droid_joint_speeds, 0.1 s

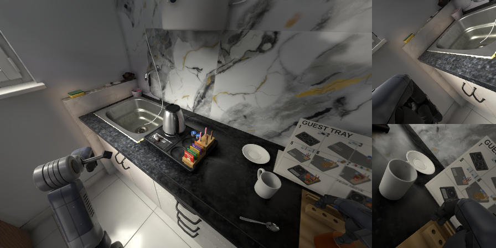R joints 80 19 -8 123 42 -115 -35, 277 -449 976, 5 0 -100, 99 -16 5, 77, tips 15 1 125, 24 92 126, 7 93 125, -10 41 66, -21 39 59. L joints 17 19 13 124 -5 -91 -2, 442 394 1006, 21 13 -97, -83 -50 -25, 0, tips 21 -44 80, 17 -48 125, 6 -44 74, -10 -40 66, -22 -39 60. Torso joints 598. Base. Camera 119 2 1473, 80 2 -60, 3 -100 0

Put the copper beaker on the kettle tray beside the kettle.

[1.19, 0.34, -0.86, -0.31, 0.60, 0.02, -0.15, 0.20, 0.000, 0.000, 0.000, 0.000, 0.000, 0.000, 0.000, 0.000, 0.000, 0.000, 0.000, 0.000, 0.000, 0.000, 0.000, 0.00, 0.02, 0.00, 0.01, -0.01, -0.03, 0.00, 1.00, 0.000, 0.000, 0.000, 0.000, 0.000, 0.000, 0.000, 0.000, 0.000, 0.000, 0.000, 0.000, 0.000, 0.000, 0.000, -0.006, 0.000, 0.000, 0.00]
